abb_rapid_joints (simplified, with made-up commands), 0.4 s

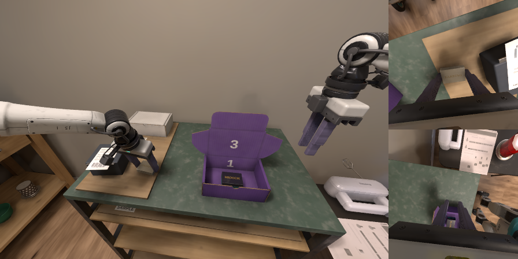R joints 118 39 -112 76 -69 92 -59, 538 -276 1081, 0 0 -100, -100 -3 0, 30. L joints 109 49 -125 102 -93 57 46, 526 266 912, 26 -3 -97, 12 99 0, 73. Torso joints 388. Base. Camera 157 13 1374, 81 12 -57, 15 -99 0
T_ROB_R: MoveAbsJ [117.6,39.4,-111.7,76.1,-68.9,91.9,-58.6], v10, fine, tool0;
T_ROB_R: g_MoveTo 29.6;
T_ROB_L: MoveAbsJ [109.4,49.5,-125.4,102.4,-93.1,56.6,45.8], v10, fine, tool0;
T_ROB_L: g_MoveTo 72.9;
Set_torso [387.6];
Set_base [0.0,0.0,0.0];

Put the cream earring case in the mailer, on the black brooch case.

T_ROB_R: MoveAbsJ [117.7,39.4,-111.7,76.2,-68.9,91.8,-58.6], v10, fine, tool0;
T_ROB_L: MoveAbsJ [112.7,50.5,-123.5,103.1,-90.1,60.6,44.2], v80, fine, tool0;
T_ROB_L: g_MoveTo 67.6;
